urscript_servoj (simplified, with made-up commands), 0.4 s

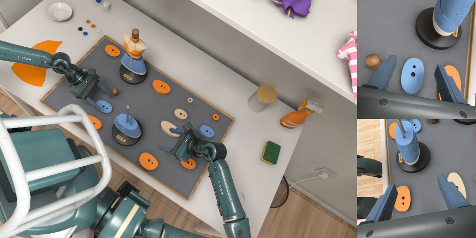R joints 108 77 -107 123 -50 58 -55, 361 -178 173, 1 72 -70, 100 -1 -1, 67. L joints 100 66 -118 122 -61 36 -50, 383 133 78, 7 -71 -70, -99 -10 0, 64. Torso joints 328. Base. Camera 60 -212 1074, 40 4 -92, 51 -84 18
right: servoj([1.8805, 1.3458, -1.8591, 2.1504, -0.8790, 1.0100, -0.9530])
right: rq_move(100)
left: servoj([1.7516, 1.1499, -2.0617, 2.1274, -1.0687, 0.6203, -0.8779])
left: rq_move(107)
set_torso([0.328])
set_base([0.000, 0.000, 0.0000])

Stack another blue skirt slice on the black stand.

right: servoj([1.8814, 1.3426, -1.8596, 2.1490, -0.8804, 1.0108, -0.9489])
left: servoj([1.7203, 1.1382, -2.0682, 2.1158, -1.0798, 0.5947, -0.8927])
set_base([0.000, 0.000, 0.0001])
